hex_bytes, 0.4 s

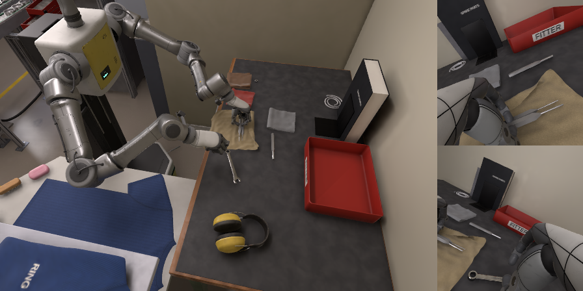R -9 797 617, 27 95 17, 96 -25 -15, 8, tips 17 33 122, 18 68 124, 7 47 79, -11 43 71. L 96 881 823, -1 98 -21, -100 -1 5, 0, tips 18 -39 122, 19 -61 124, 7 -48 69, -11 -47 60. Base. Camera 1820, -1 78 62, 100 1 0

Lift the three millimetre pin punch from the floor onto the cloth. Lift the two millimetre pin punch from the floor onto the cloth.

800800800800800800ED98008008008008008008008008008008008007F77FB80C8107FF7EFFFF800800800800800800800800800800800800800800800
